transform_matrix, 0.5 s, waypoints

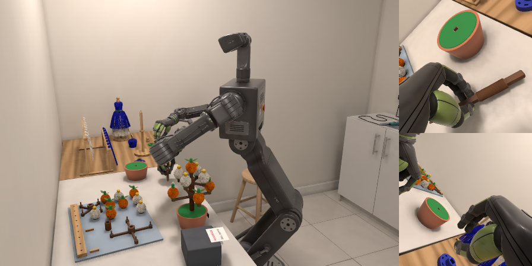R 504 -91 141, 26 56 -79, 13 79 60, 20, tips 15 29 124, 24 64 126, 7 65 125, -10 40 66, -22 39 60. L 371 106 37, -5 -8 -100, -90 -44 8, 5, tips 16 -39 123, 24 -58 124, 6 -59 124, -10 -42 56, -22 -42 51. Base. Camera -263 1544 721, 29 -91 -29, -95 -30 -1
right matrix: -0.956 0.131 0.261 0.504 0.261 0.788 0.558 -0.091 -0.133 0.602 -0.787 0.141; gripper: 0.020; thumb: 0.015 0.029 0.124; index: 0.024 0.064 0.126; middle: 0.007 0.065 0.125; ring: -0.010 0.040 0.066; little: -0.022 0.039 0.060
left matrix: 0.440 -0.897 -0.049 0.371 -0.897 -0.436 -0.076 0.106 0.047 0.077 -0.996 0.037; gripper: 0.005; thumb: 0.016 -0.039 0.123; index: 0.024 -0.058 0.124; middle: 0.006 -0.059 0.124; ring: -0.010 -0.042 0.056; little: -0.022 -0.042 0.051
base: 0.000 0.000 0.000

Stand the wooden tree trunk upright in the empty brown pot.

right matrix: -0.956 0.131 0.261 0.504 0.261 0.788 0.557 -0.091 -0.133 0.601 -0.788 0.141; index: 0.024 0.063 0.125; ring: -0.010 0.040 0.065; little: -0.021 0.039 0.060
left matrix: 0.263 -0.963 0.060 0.380 -0.952 -0.249 0.179 0.105 -0.157 -0.104 -0.982 0.075; gripper: 0.000; thumb: 0.018 -0.053 0.117; index: 0.022 -0.050 0.121; middle: 0.006 -0.052 0.121; ring: -0.011 -0.042 0.056; little: -0.021 -0.041 0.052
